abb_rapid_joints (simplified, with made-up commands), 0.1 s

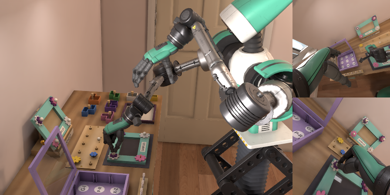R joints 67 26 -78 98 25 -82 79, 542 -27 848, 5 1 -100, 99 -14 4, 0, tips 14 38 124, 17 48 125, 6 44 70, -10 40 62, -22 40 56. L joints 109 49 -63 122 81 -105 68, 416 124 1189, 0 0 -100, -100 0 0, 96, tips 15 12 123, 21 -106 124, 4 -106 125, -13 -107 122, -28 -104 102. Torso joints 252. Camera 615 1190 1617, -15 -90 -41, -99 15 2
T_ROB_R: MoveAbsJ [66.7,26.4,-77.8,98.2,25.1,-82.1,79.2], v10, fine, tool0;
T_ROB_R: g_MoveTo 0.0;
T_ROB_R: Set_thumb [14.0,37.9,124.4];
T_ROB_R: Set_index [17.3,48.2,124.5];
T_ROB_R: Set_middle [6.4,43.7,69.8];
T_ROB_R: Set_ring [-10.2,40.4,62.2];
T_ROB_R: Set_little [-21.6,39.5,56.3];
T_ROB_L: MoveAbsJ [109.5,49.1,-63.1,122.2,80.8,-104.8,68.2], v10, fine, tool0;
T_ROB_L: g_MoveTo 96.0;
T_ROB_L: Set_thumb [15.1,12.0,123.1];
T_ROB_L: Set_index [21.1,-105.7,124.2];
T_ROB_L: Set_middle [4.0,-106.2,125.3];
T_ROB_L: Set_ring [-12.5,-106.9,121.5];
T_ROB_L: Set_little [-28.1,-104.4,102.2];
Set_torso [252.5];

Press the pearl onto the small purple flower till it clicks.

T_ROB_R: MoveAbsJ [65.8,25.8,-78.6,96.5,24.8,-81.0,79.2], v100, fine, tool0;
T_ROB_R: Set_thumb [15.0,44.4,122.6];
T_ROB_R: Set_index [17.9,44.6,123.1];
T_ROB_R: Set_middle [6.4,43.7,68.7];
T_ROB_R: Set_ring [-10.2,41.4,60.9];
T_ROB_R: Set_little [-21.5,40.2,55.2];
T_ROB_L: MoveAbsJ [109.4,49.0,-63.3,121.6,80.6,-104.6,67.8], v30, fine, tool0;
